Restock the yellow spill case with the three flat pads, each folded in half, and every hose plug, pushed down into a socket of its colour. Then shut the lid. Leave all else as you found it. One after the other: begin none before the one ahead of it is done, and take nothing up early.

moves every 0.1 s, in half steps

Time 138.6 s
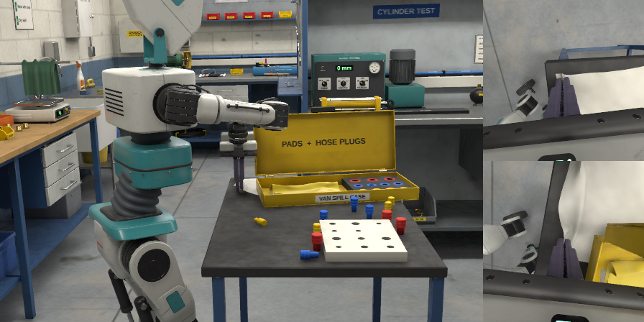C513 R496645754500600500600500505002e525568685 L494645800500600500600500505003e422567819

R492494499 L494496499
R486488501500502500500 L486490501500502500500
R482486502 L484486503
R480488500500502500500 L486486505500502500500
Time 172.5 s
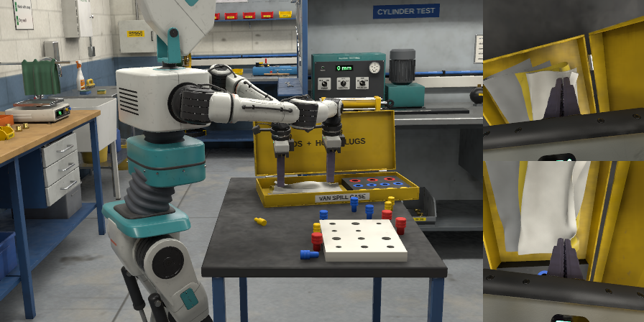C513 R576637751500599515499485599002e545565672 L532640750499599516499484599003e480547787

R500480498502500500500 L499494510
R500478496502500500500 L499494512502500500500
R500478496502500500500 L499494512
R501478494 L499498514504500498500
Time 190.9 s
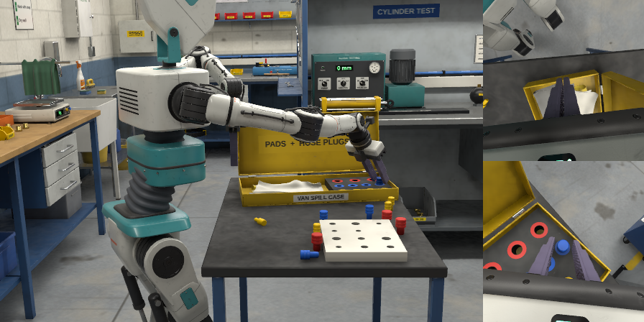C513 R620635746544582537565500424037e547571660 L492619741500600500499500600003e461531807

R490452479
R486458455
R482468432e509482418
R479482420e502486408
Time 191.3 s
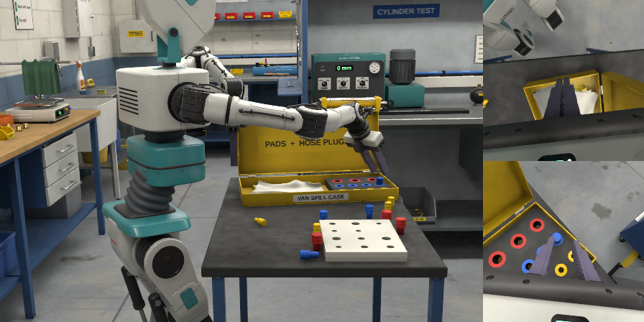C513 R617626737544582537565499424037e549567647 L492619741500600500499500600003e461531807

R475496418e494492407
R475504418
R475506418
R475504418
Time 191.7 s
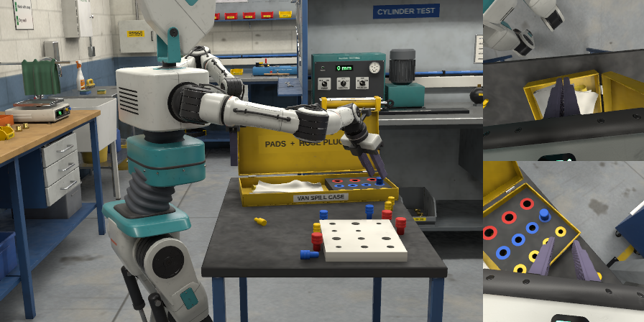C513 R611625718544582537565499424037e547566627 L492619741500600500499500600003e461531807

R473504417
R473506417
R473506417
R473506419
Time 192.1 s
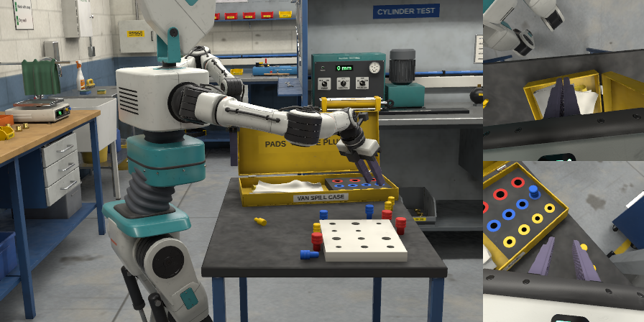C513 R605626700544582537565500424037e540564609 L492619741500600500499500600003e461531807

R475508420
R475510420
R473514421
R474522430
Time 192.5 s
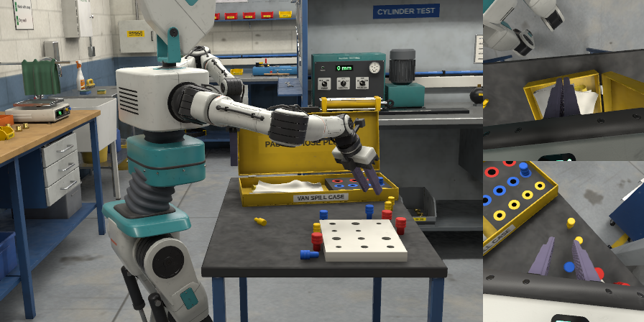C513 R600628682544582537565500424037e530561594 L492619741500600500499500600003e461531807

R479530440
R489538463
R497542486
R502536500
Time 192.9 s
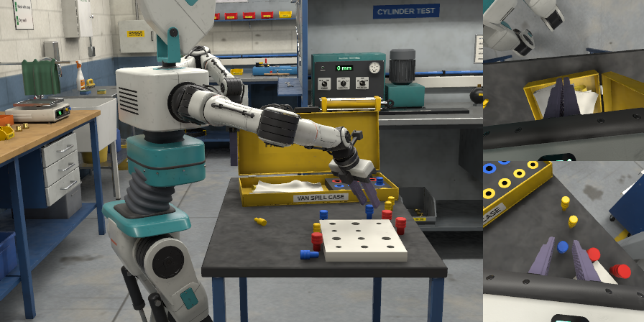C513 R597636673544582537565500424037e525560590 L492619741500600500499500600003e461531807

R502526502
R502512502
R500504500
R500500500
hold
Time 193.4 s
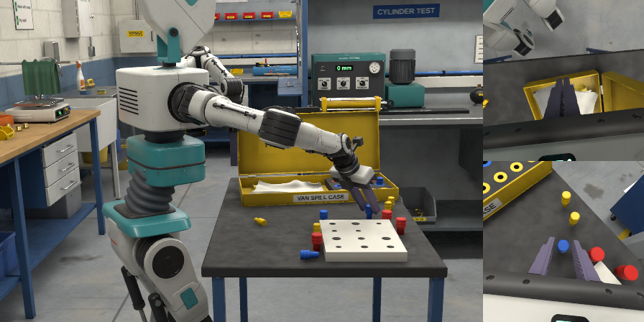C513 R597639674544582537565500424037e526561590 L492619741500600500499500600003e461531806

R500500500500500500463
hold
hold
hold
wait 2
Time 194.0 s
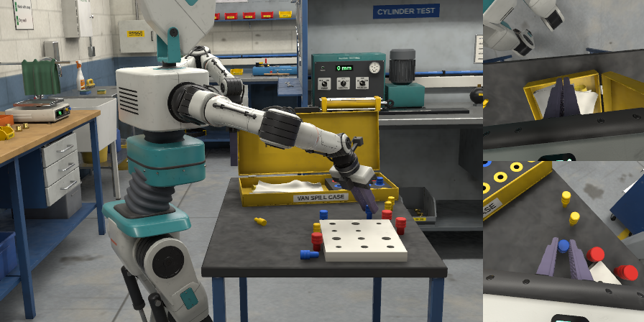C513 R597639674544582537565500424022e526561590 L492619741500600500499500600003e461531806

hold
hold
R500486502
R500470502
R501454508
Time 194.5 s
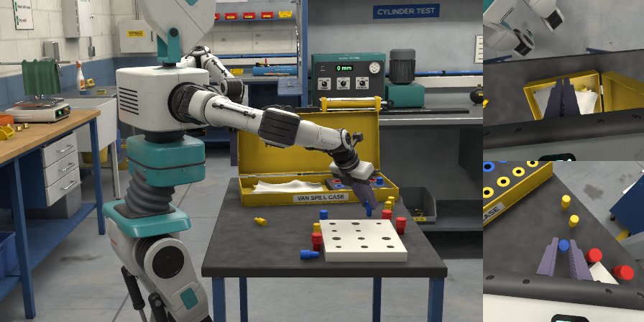C513 R597635674544582537565500424022e525561590 L492619741500600500499500600003e461531806

R504444518
R507442541
R509446563e535498535
R512466577
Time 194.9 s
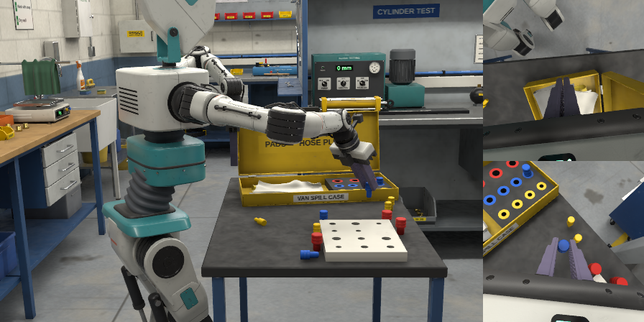C513 R599623685544582537565500424022e529560594 L492619741500600500499500600003e461531806

R515484586
R514494590
R514498590
R514500590
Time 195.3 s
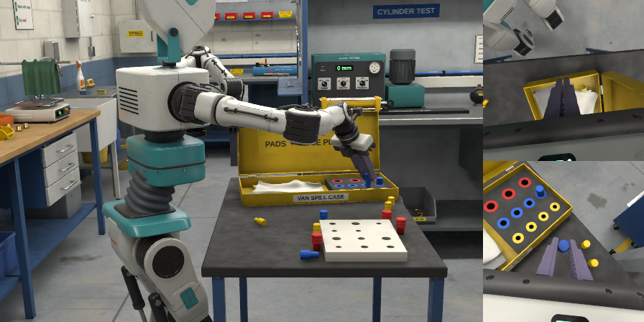C513 R602622704543582537565500424022e540563609 L492619741500600500499500600003e461531806

R513498589
R513498589
R514498590e527500583
R514500590
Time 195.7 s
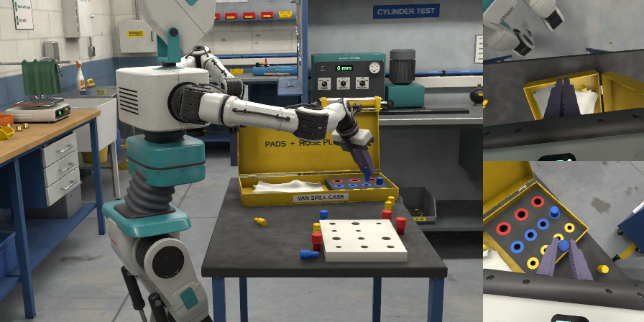C513 R605622725543582537565500424022e547565627 L492619741500600500499500600003e461531806

R513500587
R511508581
R510516573
R507524557
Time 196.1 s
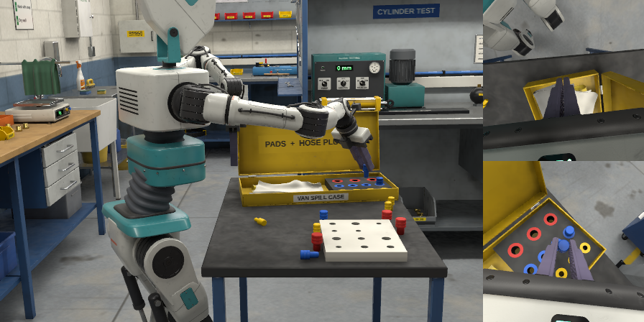C513 R607624742543582537565500424022e549566646 L492619741500600500499500600003e461531806

R507530537
R504530518
R501524508
R500512502
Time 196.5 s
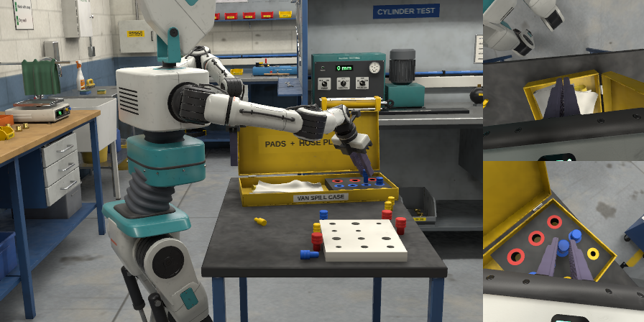C513 R608630746544582537565500424022e549569652 L492619741500600500499500600003e461531806

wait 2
R500500500
hold
R500504500
R500506498
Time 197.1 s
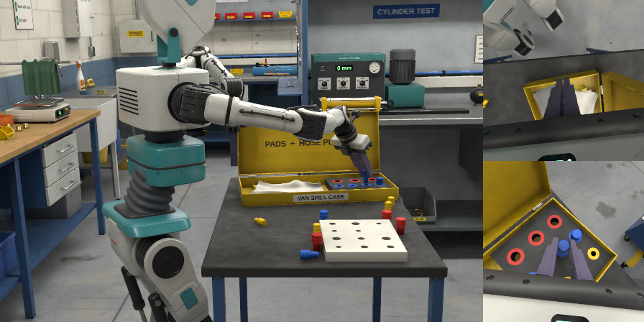C513 R608630746544582537565500424022e549570652 L492619741500600500499500600003e461531807

R500510498
R500512498
R500516500
R500516500
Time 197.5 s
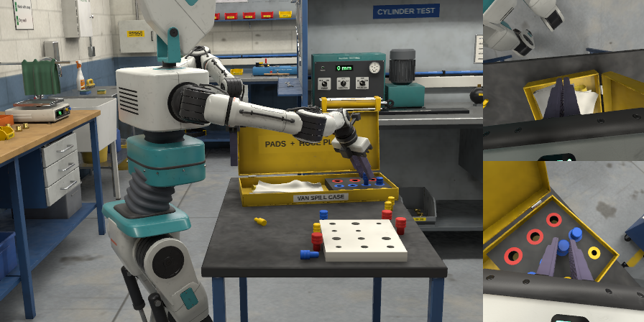C513 R608633746544582537565500424022e548571652 L492619741500600500499500600003e461531807

R498518500
R498516500
R500516502
R500514502
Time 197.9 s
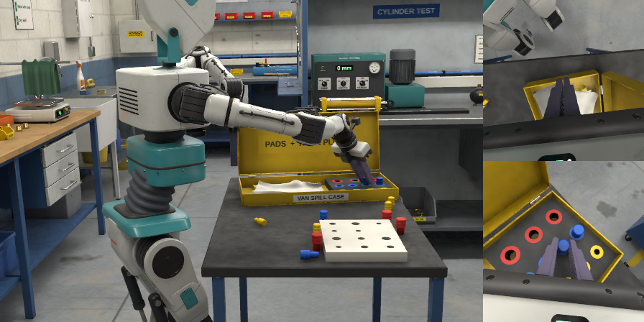C513 R608636746544582537565500424022e548572653 L492619741500600500499500600003e461531807

R500510502
R500512500
hold
hold
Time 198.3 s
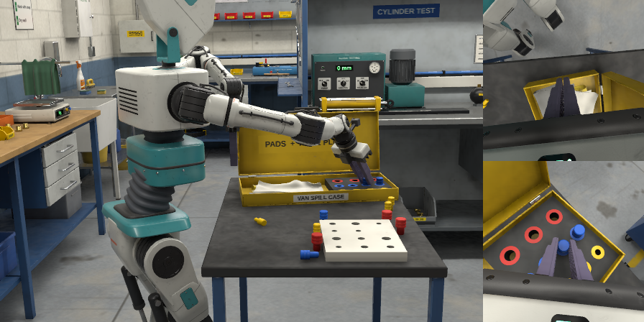C513 R608637746544582537565500424022e548573653 L492619741500600500499500600003e461531806

R498506498
R498500498
R498496498
R500494500
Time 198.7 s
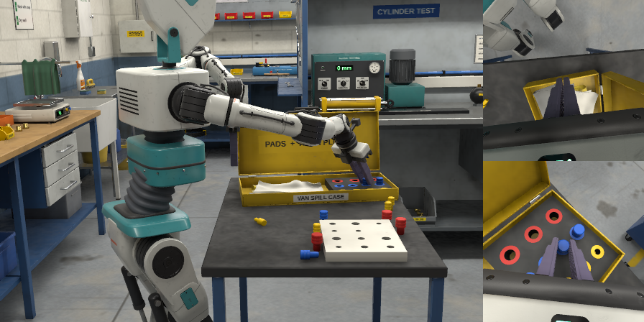C513 R608637746544582537565500424022e548573652 L492619741500600500499500600003e461531807

hold
hold
hold
R498484500
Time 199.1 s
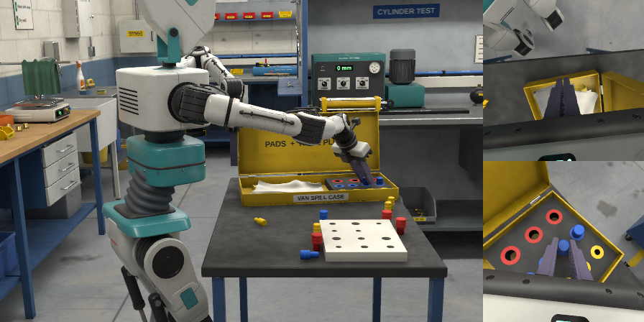C513 R608636746544582537565500424022e548572653 L492619741500600500499500600003e461531806

R498470500
R498472500
R500482500
R500486500
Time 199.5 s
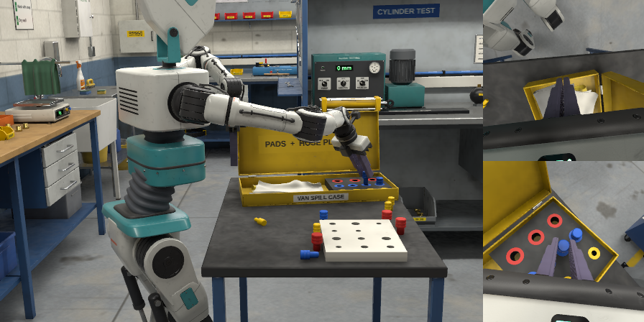C513 R608631746544582537565500424022e548570652 L492619741500600500499500600003e461531807

R502488498
R502492498
R500498500
R500504500
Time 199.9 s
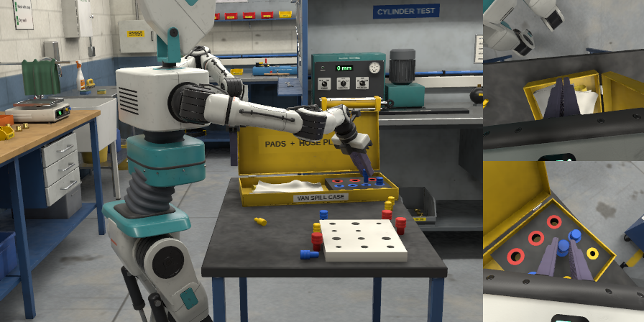C513 R608629746544582537565500424022e549569652 L492619741500600500499500600003e461531807

R500510500
R500512500
R500514500
R500516500
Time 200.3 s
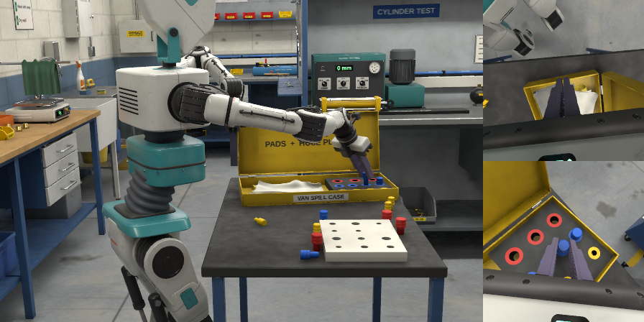C513 R608632746544582537565500424022e548570652 L492619741500600500499500600003e461531807

R500518500
R498520500
R498520500
R500518500
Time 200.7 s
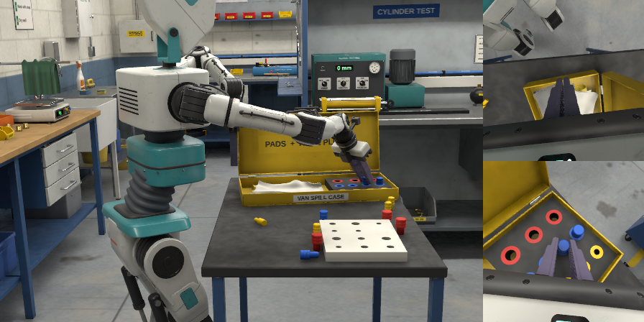C513 R608637746544582537565500424022e548572652 L492619741500600500499500600003e461531807

R500514502
R500512502
R500516500
R500522500
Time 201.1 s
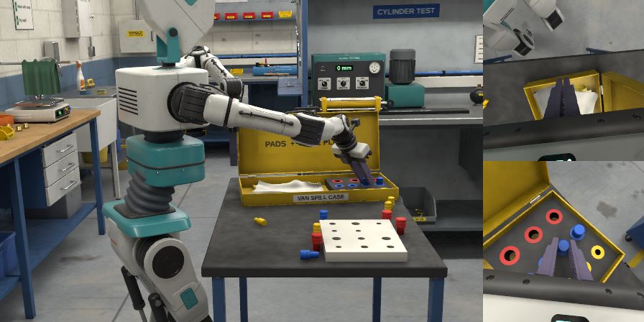C513 R608637746544581538565500424022e548573653 L492618741500600500499500600003e461531806

R500528500
R500534500
R502538500
hold
